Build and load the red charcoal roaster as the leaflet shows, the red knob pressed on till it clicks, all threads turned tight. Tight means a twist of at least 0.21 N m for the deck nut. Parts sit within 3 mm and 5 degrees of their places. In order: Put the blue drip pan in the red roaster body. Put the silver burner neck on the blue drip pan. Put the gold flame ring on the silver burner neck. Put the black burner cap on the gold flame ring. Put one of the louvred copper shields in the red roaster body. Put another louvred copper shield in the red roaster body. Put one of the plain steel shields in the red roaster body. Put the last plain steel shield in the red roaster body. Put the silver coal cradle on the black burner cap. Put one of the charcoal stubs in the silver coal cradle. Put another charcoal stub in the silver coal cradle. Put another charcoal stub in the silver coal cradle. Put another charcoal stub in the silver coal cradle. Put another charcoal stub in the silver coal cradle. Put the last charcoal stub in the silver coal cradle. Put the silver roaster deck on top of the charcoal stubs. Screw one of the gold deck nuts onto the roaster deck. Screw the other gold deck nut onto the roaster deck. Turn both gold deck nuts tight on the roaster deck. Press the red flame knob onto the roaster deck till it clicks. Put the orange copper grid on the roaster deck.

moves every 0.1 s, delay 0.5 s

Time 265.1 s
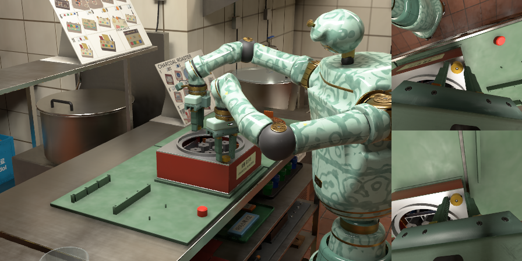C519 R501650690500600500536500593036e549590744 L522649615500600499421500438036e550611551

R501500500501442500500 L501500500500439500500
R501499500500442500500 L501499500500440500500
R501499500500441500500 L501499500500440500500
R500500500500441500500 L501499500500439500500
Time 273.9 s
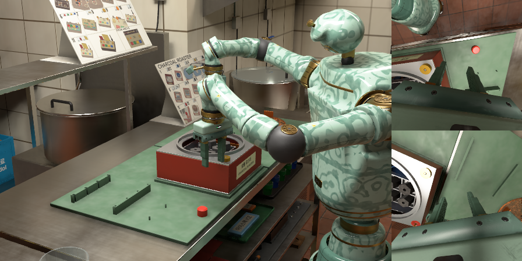C519 R517637711499600499487501599049e566591760 L510647595500600501423501437049e554610542

R504500504 L499517498
L500509500
L500504500
hold
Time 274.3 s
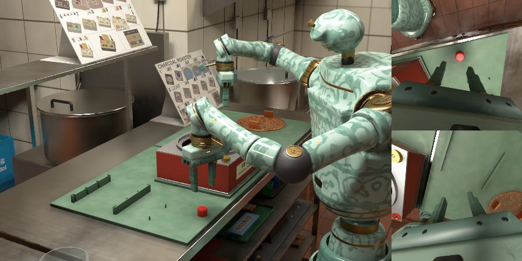C519 R527637725499600499487501599049e582598769 L504660582500600501420501441049e558622538

hold
L501500500
L502506498e502508501
L502513496
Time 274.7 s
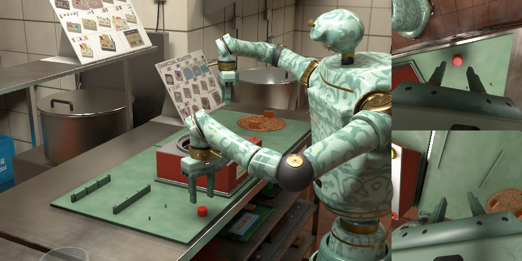C519 R528637726500600499487500599049e584600770 L503667581500600500420500440049e559628539

L502518497
L501519498
L501516499
L500511500
hold
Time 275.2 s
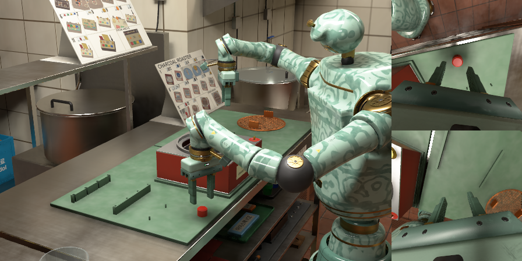C519 R528637726500600500487500599049e584600769 L504668581500600500420500441049e560629539

L501501500
L501500500
hold
L500500500500501500460
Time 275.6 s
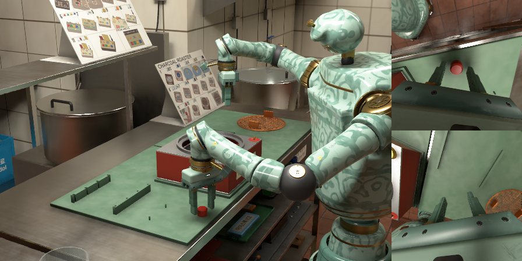C519 R528637726500600500487500599049e584600769 L504675580500600500420500440049e562635539

L500499500500501500460
L501499500500500500468
hold
L501498500
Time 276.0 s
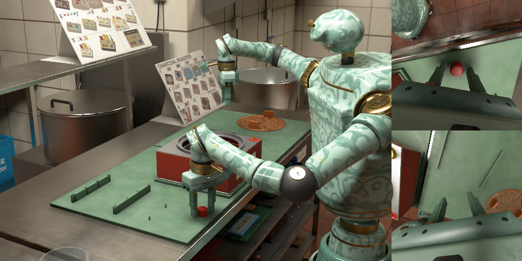C519 R528637726500600500487500599049e584600769 L504677580500600500420500441049e562636540

L500489500
L500477501
L502459503
L504447506
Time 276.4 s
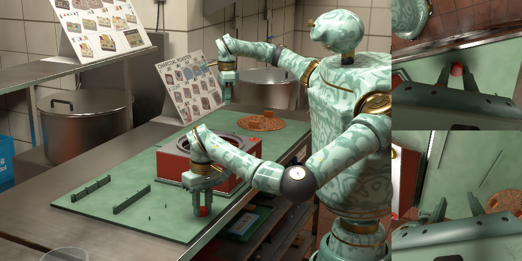C519 R528637726500600500487500599049e584600769 L504677580500600500419500441028e562636540

L508441514500501500500
L513443523500503499500
L519452535500504499500
L524464545500504500500
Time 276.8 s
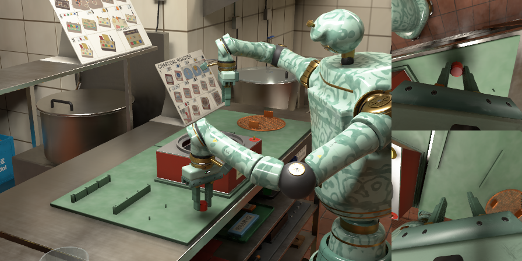C519 R528637726500600500487500599049e584600769 L504671581500600500419500441028e561633539

L529479553500504500500
L531490557500505499500
L531496558500506499500
L531498558500506500500
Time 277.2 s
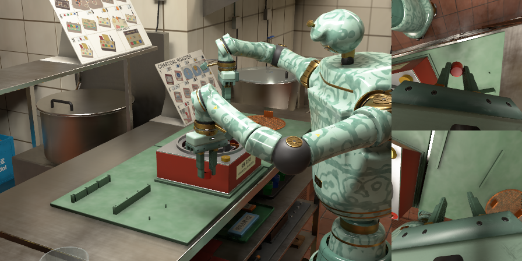C519 R528637726500600500487500599049e584600769 L508647587500600500418500443028e557616538

L531498558501505500500e489496540
L531498558501505500500e491497543
L531498557501505500500e493496546
L531498557501505500500
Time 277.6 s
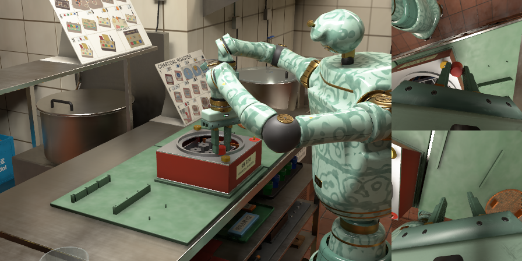C519 R528637726500600500487500599049e584600769 L519640609500600499414500448028e552605546

L530498556501505500500
L528499552500505500500
L524501544501504500500
L518504535501503500500
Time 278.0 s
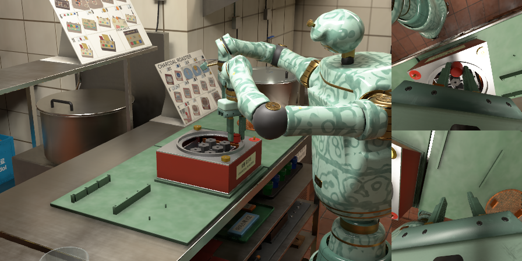C519 R528637726500600500487500599049e584600769 L532639633500600500411500455028e547602563

L511508521
L505510509
L502507502
hold
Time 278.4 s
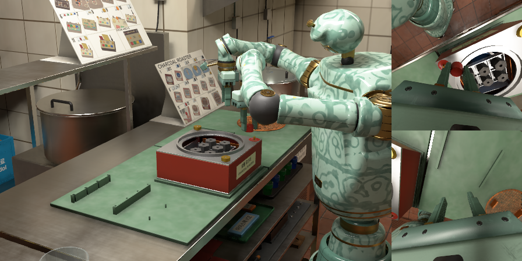C519 R528637726500600500487500599049e584600769 L544639656500600499408500462028e547599584

hold
hold
L500502498
L500504496
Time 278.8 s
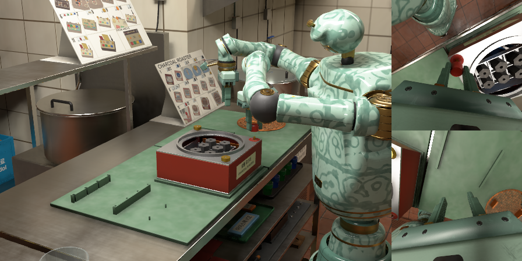C519 R528637726500600500487500599049e584600769 L548642663500600500407500463028e549601593

L500506496
L500505498
hold
hold
hold
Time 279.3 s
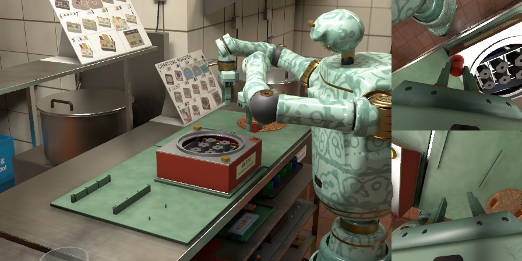C519 R528637726500600500487500599049e584600769 L548643663500600500407500463028e548602593

L501501499
L501503499
L501505499
L501505500
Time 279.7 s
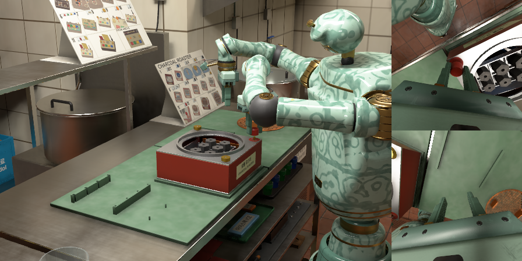C519 R528637726500600500487500599049e584600769 L548645662500600500407500463028e548604592

L501505500
L500505500
L500505500
L500505500
L501505500
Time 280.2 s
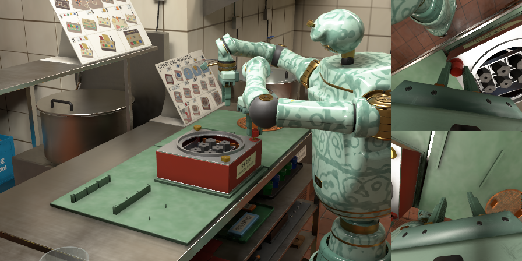C519 R528637726500600500487500599049e584600769 L548646662500600500407500463028e548605591

L500505499
L500500500
hold
hold
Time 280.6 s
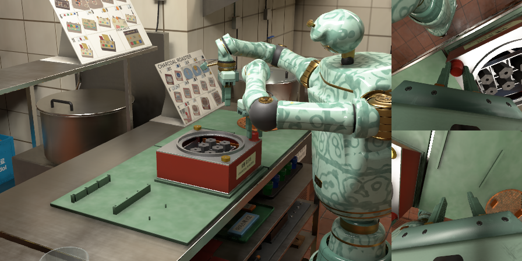C519 R528637726500600500487500599049e584600769 L548649662500600500407500463028e548606591

hold
hold
hold
L500503499
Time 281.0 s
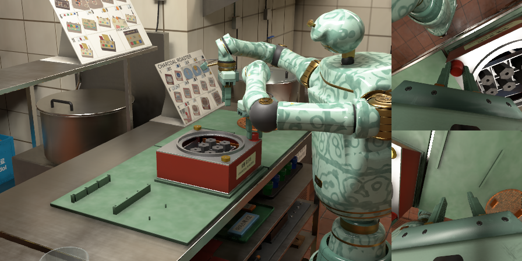C519 R529637726500600500487500599049e584600769 L548649662500600500407500463028e548607591

L500505499
L500508499499501500500
L500510500
L500511500499500500500
hold
L500511500
hold
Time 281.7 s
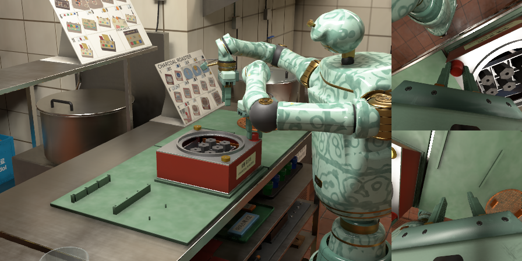C519 R529637726500600500487500599049e584600769 L548649662500600500407500463028e548607591

hold
L500508500
L500505500
L500501500
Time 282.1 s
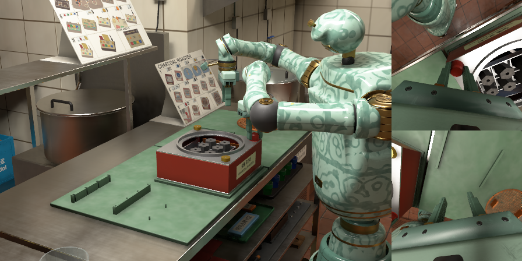C519 R529637726500600500487500599049e584600769 L548650662500600500407500464028e548607592

L500498500
L500497500
hold
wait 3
L501499500
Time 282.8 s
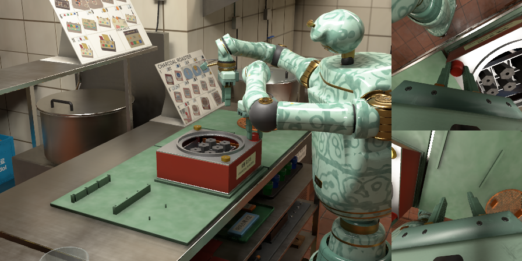C519 R528637726500600500487500599049e584600769 L548649662500600500407500464028e548607592

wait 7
R501499500500500500470 L501499500500500500524
hold
hold
hold
R501501501 L500498499
R506503508500502500500 L500488498
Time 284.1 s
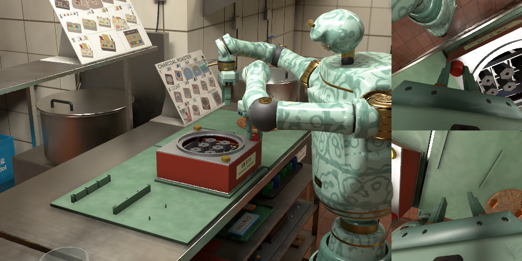C519 R528637726500600500487500599049e584600769 L548649662500600499407500464028e548607592

R512505518500504500500 L500477493
R521507530500507500500 L500470477500498500500
R527510540500509500500 L501471460500496500500
R531513546500511500500 L502479446500495500500
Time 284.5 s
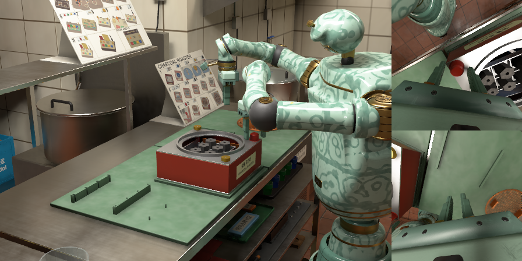C519 R528637726500600500487500599019e584600769 L549649662500600499407500464052e548607592

R532514548500511500500e552520503 L502489439500495500500
R533514550501511500500e552510500 L502497436499494499500
R534514551501512499500e550504497 L502500434499494499500
R534514551501512499500e545505493 L502501434499494500500
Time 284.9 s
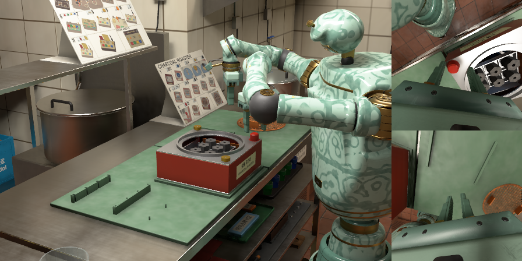C519 R535640736500600499494501600019e592604772 L548640656500600500407500462052e548600588

R533513551501512500500e539509492 L502500435499494500500
R533514551501512500500e533515489 L502501435499494499500
R533514551501511500500 L502501436499495499500
R533514550500511499500e523508491 L502502438499495499500
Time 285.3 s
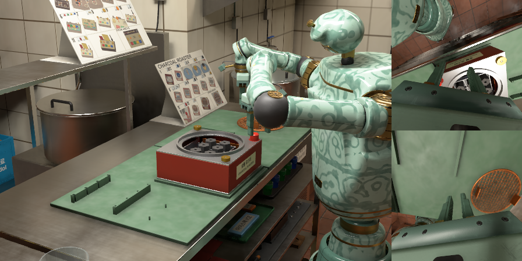C519 R548646756499600499510501600019e612613773 L549636632500600500411500455052e548595564

R533514550500511499500 L502501442499495499500
R532513548501511500500 L502501451499496500500
R528513544501510500500e506515494 L501501461499497500500
R523513536501508500500 L501501473499497500500
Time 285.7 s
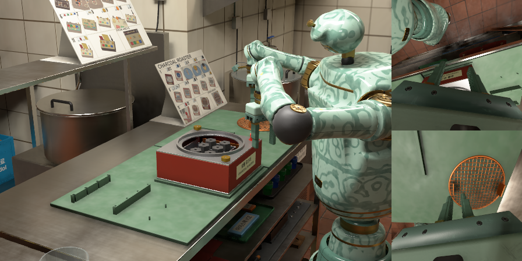C519 R561652776499600499527501596019e629617769 L549636605499600500415500448052e556597538

R516514527501506500500 L500501483
R509513515 L500500491
R503511506501502500500
R501506502
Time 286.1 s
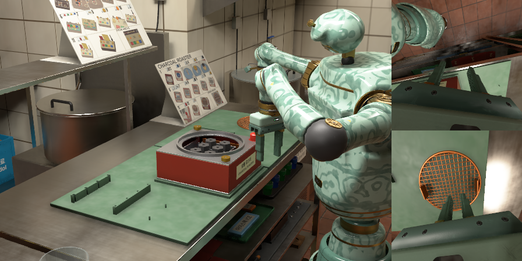C519 R575658796499600499541501591019e637620766 L550636583499600500418499443052e571599518

hold
hold
R500501500
R500507503
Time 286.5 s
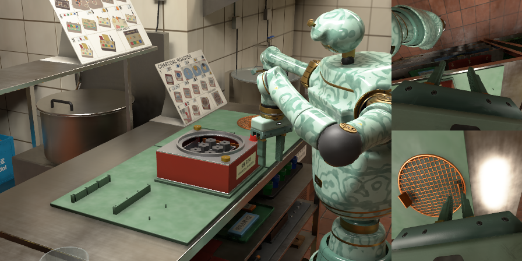C519 R581663805499600499548501588019e637626764 L550637577499600500419499441052e578600513

R499514505e494511499
R499519504e494516497
R500521502e495515497
R500518500e498512496
R500513499e500509496
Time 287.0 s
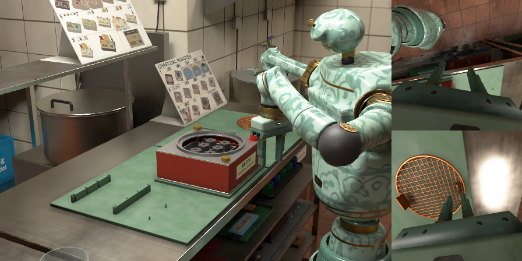C519 R581664806499600500548501588019e637627764 L550637576499600499419499441052e578600513

R500507499500501500500e498505499
hold
hold
hold
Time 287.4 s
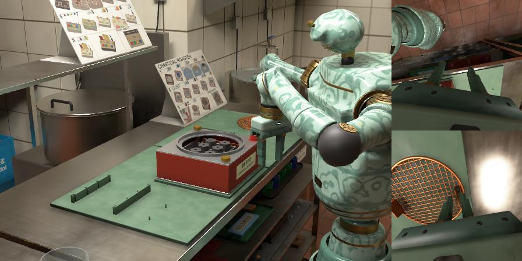C519 R580672807499600499548501587019e636632763 L550637577499600499419499441052e578600513

R501499500
hold
R500500500500500500481
R500500500
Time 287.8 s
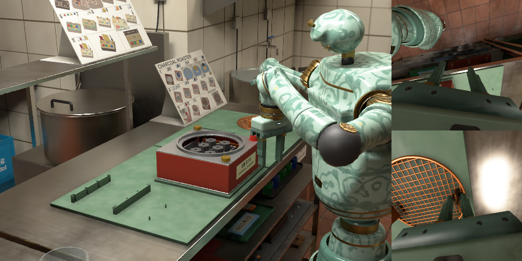C519 R580676807500600499549501587019e635635762 L550637576499600499419499441052e578600513

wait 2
R500494500
R500484500
R498470496
R496455488e505471508
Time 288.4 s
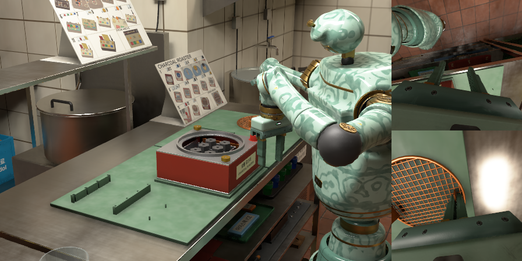C519 R580675807500600500549501587003e635635762 L550637576499600499419499441052e578600513

R491450477e505467508
R485455464
R480466453
R477476446e500477504
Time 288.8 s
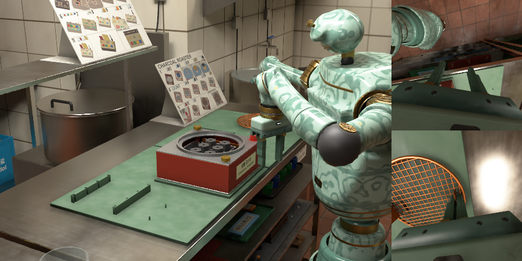C519 R580672807500600500549500587004e636633762 L550637577499600499419499441052e578600513

R477484443
R476489442
R476491441e486485507
R476491441498499501500e478487508
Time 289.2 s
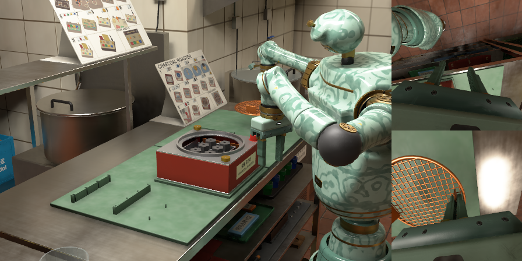C519 R576654796500600501549499587004e638620765 L550637577499600499419499441052e578600513

R475491441e473488510
R475491441e464488510
R476490441e457490509
R476491440e450492507
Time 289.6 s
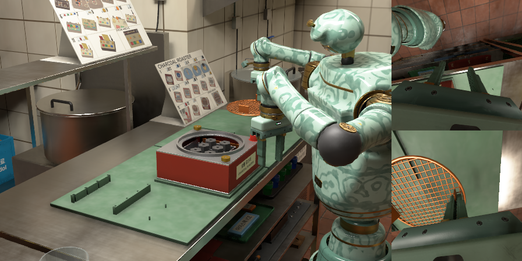C519 R566648773500600501549499587004e637610767 L550637577499600499419499441052e578600513

R475490440e443494504
R476490441e437498499
R476490441
R475490441
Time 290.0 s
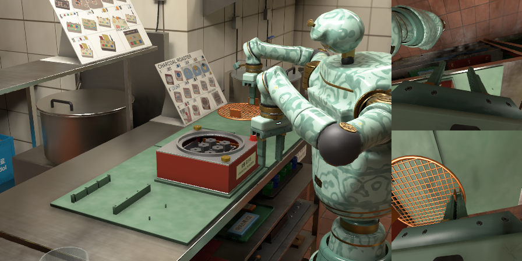C519 R556645750500600501549499587004e625605771 L550637577499600499419499441052e578600513

R475490440
R476490440
R476490440e438495468
R476490441498500502500e445488463
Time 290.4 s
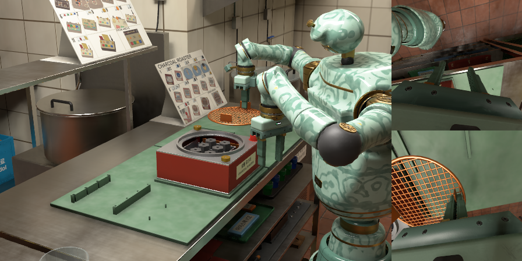C519 R546642726500600501549499587004e602602773 L550637577499600499419499441052e578600513

R476491442498500502500e452485461
R477494444e457490458
R480500452 L501500500
R485508463
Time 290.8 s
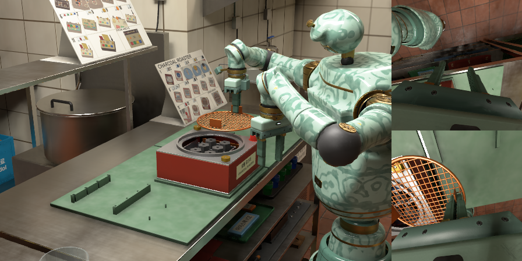C519 R536639702501600501549499587004e572603765 L550637577499600499419499441052e578600513

R491512477
R496512489
R498508496
hold
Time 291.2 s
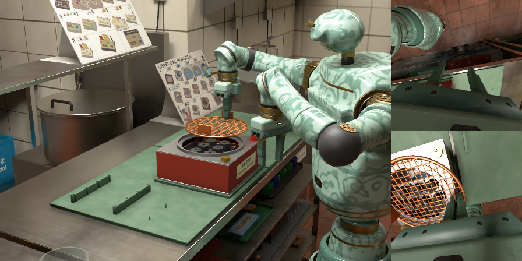C519 R526637679500600501549499587004e550598748 L550637576499600499419499441052e578600513

hold
R500498500498500501500
hold
hold
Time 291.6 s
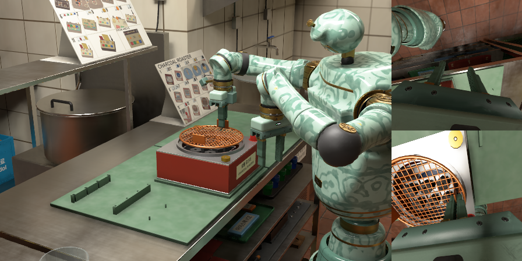C519 R522642671500600500549500587004e543601739 L550637576499600499419499441052e578600513

R501499500
R500501499498500501500
R500503499
R500503500
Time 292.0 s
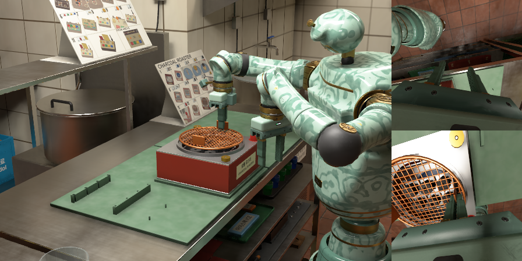C519 R522643671500600499549501587004e543602739 L550637576499600499419499441052e578600513

R500503500
R500504499
R500504499
R501504500
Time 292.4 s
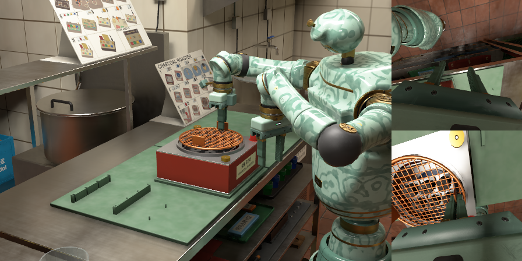C519 R522644671499600499549502587004e543603739 L550637576499600499419499441052e578600513

R501503500
R501503500
R500504499
R500504500
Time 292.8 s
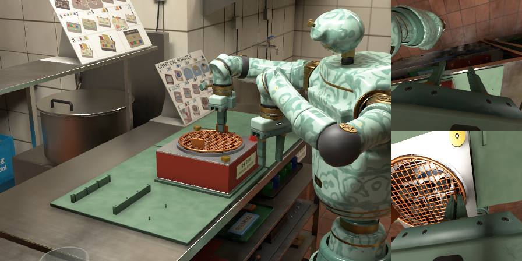C519 R522646671499600498549502587004e543604739 L550637576499600499419499441052e578600513

R501498500
hold
hold
hold
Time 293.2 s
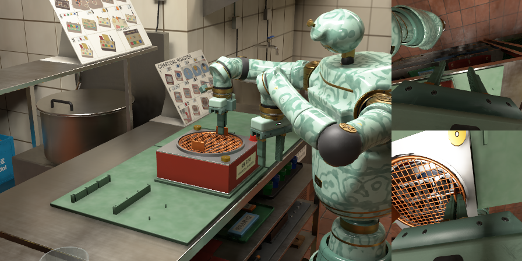C519 R522648671499600498549502587004e543606740 L550637576499600499419499441052e578600513

hold
hold
R500499499500500500510
R500499499500500500508
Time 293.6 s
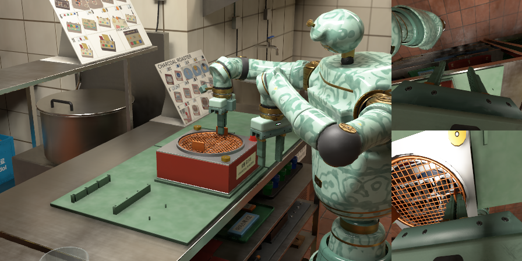C519 R522648671499600498549502587004e543605740 L550637576500600499419499441052e578600513

R500498500
R500490501
R501479503
R504468513
R507463526
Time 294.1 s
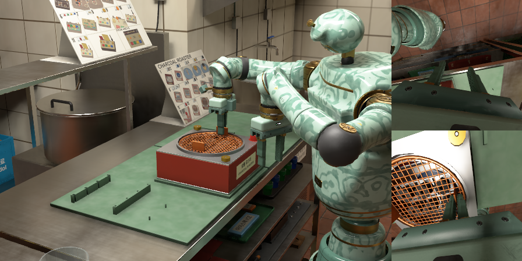C519 R522648671500600499549501587014e543605739 L550637576499600499419499441052e578600513

R511469543
R513479555
R515486561501500499500
R515488561
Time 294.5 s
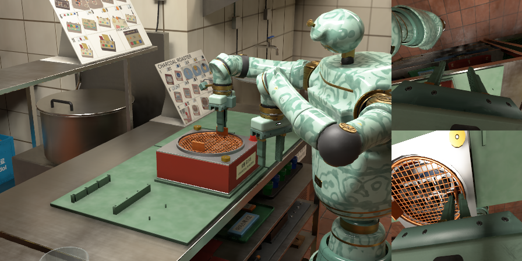C519 R522644671500600498549502587012e543603740 L550637576499600499419499441052e578600513

R515489559
R514491555
R511493544
R508495533502500499500
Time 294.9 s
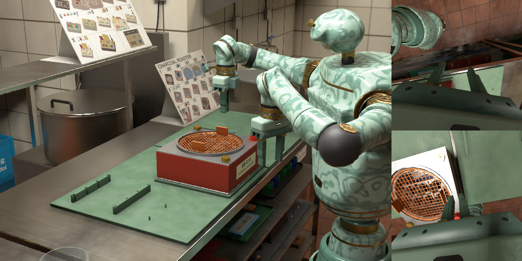C519 R526631687499600498549502587012e554596752 L550637576499600500419499441052e578600513

R506495525e519497507 Le500499500
R505496520e517494506 Le500498500
R504497514e513496503
Re506498501
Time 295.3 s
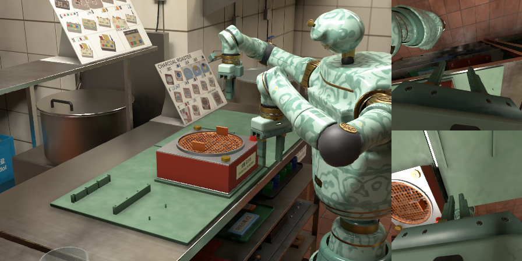C519 R532627710499600498549502587012e574597765 L550637576499600500419499441052e578600513

hold
hold
hold
R501500500500500500540
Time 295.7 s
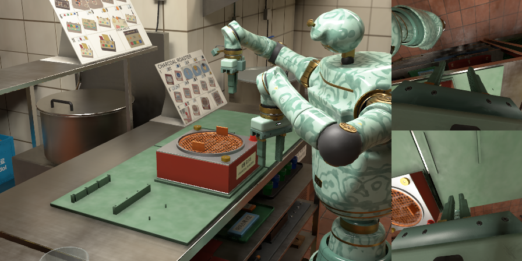C519 R534625722500600499549500587012e583597769 L550637576499600499419499441052e578600513

R501500500500500500540
R500500500500500500531
R500499500
hold
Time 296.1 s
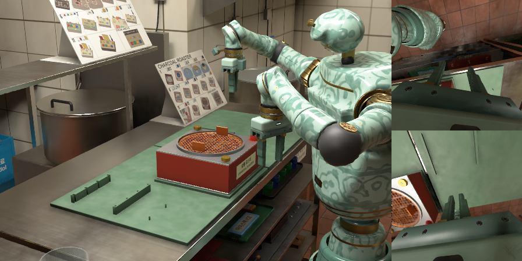C519 R535625723500600500549500587012e584596769 L550637576499600499419499441052e578600513

hold
hold
hold
hold
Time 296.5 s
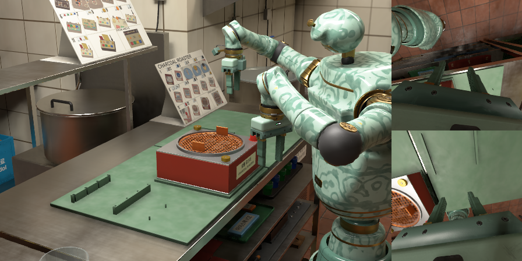C519 R535625723500600500549500587057e584596769 L550637576499600499419499441052e578600513

hold
hold
hold
hold
